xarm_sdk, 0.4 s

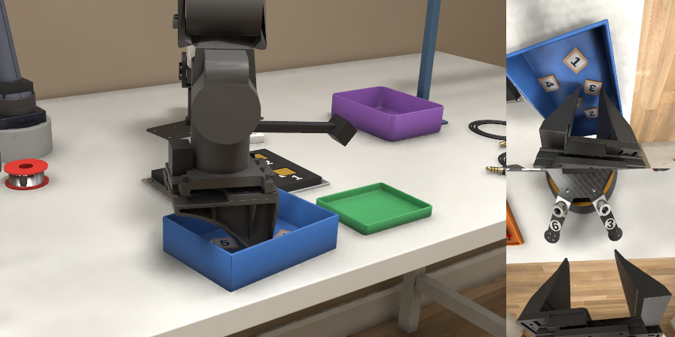R 398 -295 116, -3 4 -100, -4 100 4, 75. L 454 49 17, -1 0 -100, 88 -48 -1, 33. Camera 943 -424 354, -68 64 -35, 68 74 3
right.set_servo_cartesian([397.8, -294.6, 115.5, 177.7, -1.9, -177.7])
right.set_gripper_position(850)
left.set_servo_cartesian([454.4, 49.0, 16.6, -179.6, 0.1, 61.3])
left.set_gripper_position(369)

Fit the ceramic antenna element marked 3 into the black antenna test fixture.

left.set_servo_cartesian([454.3, 48.5, 16.3, -179.7, 0.1, 61.3])
left.set_gripper_position(247)
